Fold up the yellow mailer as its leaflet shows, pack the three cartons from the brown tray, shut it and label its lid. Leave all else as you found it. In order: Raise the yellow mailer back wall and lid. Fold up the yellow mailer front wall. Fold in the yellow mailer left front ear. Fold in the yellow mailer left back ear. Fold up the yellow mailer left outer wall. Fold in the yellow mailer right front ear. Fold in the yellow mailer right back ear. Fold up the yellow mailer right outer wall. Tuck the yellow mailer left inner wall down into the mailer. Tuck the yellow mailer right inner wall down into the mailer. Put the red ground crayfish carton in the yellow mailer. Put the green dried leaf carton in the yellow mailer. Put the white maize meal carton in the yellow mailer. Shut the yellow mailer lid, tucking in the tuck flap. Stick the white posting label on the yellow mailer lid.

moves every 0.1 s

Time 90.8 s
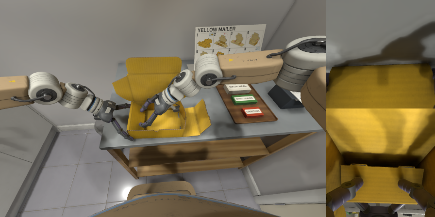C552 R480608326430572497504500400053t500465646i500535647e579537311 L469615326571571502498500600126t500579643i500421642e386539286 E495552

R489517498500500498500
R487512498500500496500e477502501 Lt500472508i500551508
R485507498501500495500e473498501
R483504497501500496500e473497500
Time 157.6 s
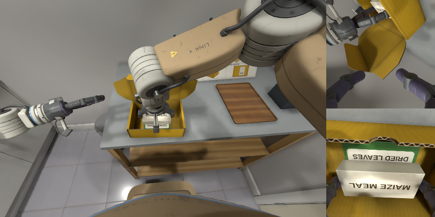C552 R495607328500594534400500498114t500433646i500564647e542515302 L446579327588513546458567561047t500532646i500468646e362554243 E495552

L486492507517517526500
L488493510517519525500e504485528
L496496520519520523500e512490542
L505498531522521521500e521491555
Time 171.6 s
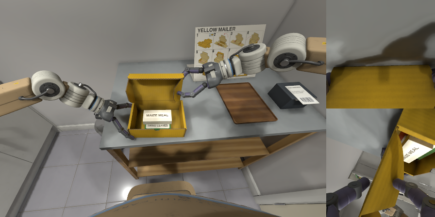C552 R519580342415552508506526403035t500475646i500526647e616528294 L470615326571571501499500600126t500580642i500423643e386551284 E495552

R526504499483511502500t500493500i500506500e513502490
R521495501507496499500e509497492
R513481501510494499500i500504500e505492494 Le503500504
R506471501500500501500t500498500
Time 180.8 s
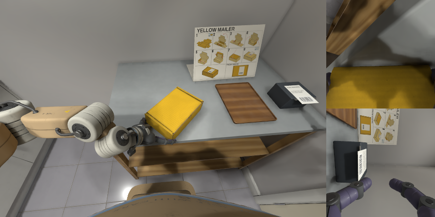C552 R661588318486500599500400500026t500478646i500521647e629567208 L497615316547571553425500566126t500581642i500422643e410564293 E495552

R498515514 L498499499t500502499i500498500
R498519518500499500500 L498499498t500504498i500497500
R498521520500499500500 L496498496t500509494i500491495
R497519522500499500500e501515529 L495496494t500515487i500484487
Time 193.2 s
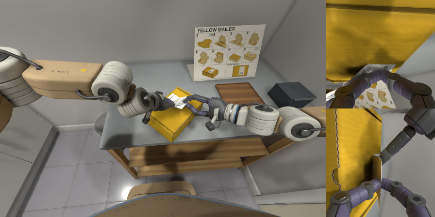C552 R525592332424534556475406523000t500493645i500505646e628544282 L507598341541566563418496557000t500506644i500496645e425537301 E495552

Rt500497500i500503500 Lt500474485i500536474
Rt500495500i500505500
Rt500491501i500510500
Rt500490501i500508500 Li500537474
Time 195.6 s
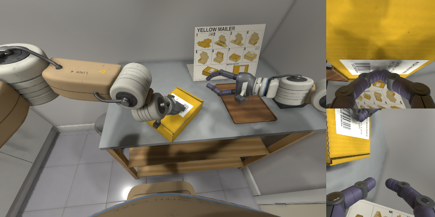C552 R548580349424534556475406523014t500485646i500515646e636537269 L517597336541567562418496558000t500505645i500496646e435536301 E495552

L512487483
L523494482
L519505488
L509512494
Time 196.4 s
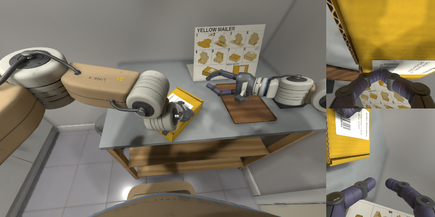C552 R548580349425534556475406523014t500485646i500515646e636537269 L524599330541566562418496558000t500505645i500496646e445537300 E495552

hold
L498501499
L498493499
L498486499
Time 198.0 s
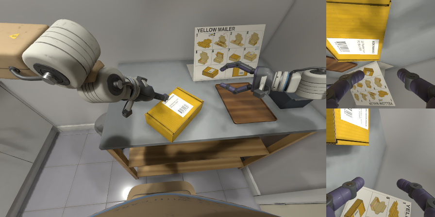C552 R561575349425534556475406523050t500467646i500533646e639536261 L493578335541567562418496558050t500534646i500467647e415522299 E495552

R515492500 L453487506
R511493500 L467490504
R506496499 L483495501
L494497500
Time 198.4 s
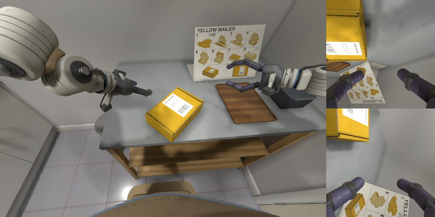C552 R566573350424534556475406523050t500467646i500533646e641536258 L481575337541567562418496558051t500534646i500467647e400522293 E495552

hold
L499499499
hold
hold
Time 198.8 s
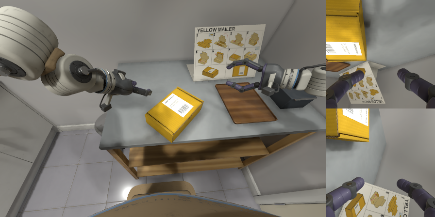C552 R566573350424534556475406523050t500467646i500533646e640536258 L481575337541567562418496558051t500534646i500467647e400522293 E495552

R499498499
hold
hold
hold
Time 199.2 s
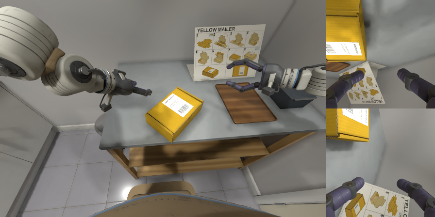C552 R566573350424534556475406523050t500467646i500533646e640536258 L481575337541567562418496558051t500534646i500467647e400522293 E495552

hold
hold
hold
hold
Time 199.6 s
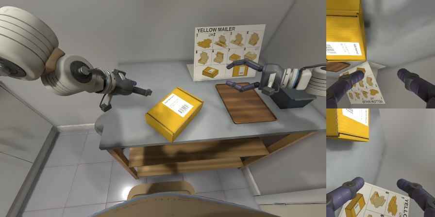C552 R566573350424534556475406523050t500467646i500533646e640536258 L481575337541567562418496558051t500534646i500467647e400522293 E495552

hold
hold
hold
hold
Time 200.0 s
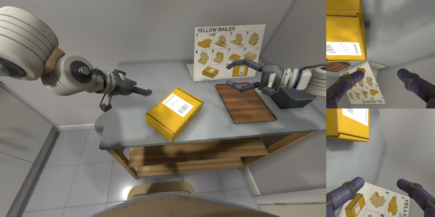C552 R566573350424534556475406523050t500467646i500533646e640536258 L481575337541567562418496558051t500534646i500467647e400522293 E495552

done
